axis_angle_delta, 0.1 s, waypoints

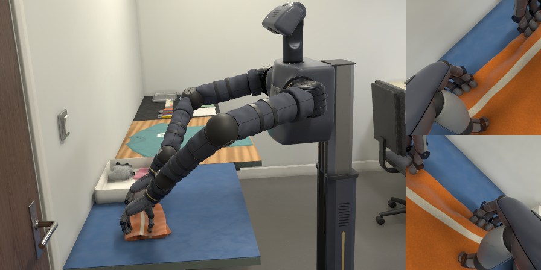R 622 -25 18, 4 3 -100, 99 9 4, 52, tips 15 13 124, 20 81 126, 4 80 125, -13 81 122, -28 83 109. L 629 136 18, 3 -6 -100, -96 26 -4, 53, tips 15 -13 124, 21 -80 126, 4 -81 125, -13 -81 122, -28 -83 109. Base. Camera 552 1682 748, -10 -96 -26, -99 12 -6

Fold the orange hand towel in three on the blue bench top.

right position: 0.0 0.0 -0.2; rotation: -0.11 -0.99 -0.11 0.3; gripper: 5.3; thumb: 0.1 0.0 0.1; index: 0.0 0.0 0.0; middle: 0.0 0.0 0.0; ring: 0.0 0.0 0.0; little: 0.0 -0.1 0.0
left position: 0.0 0.0 -0.2; rotation: -0.20 -0.97 -0.14 0.2; gripper: 5.3; thumb: -0.1 0.1 0.0; index: 0.0 0.0 0.0; middle: 0.0 0.0 0.0; ring: 0.0 0.0 0.0; little: 0.0 0.0 0.0
base: 0.0 0.0 0.0
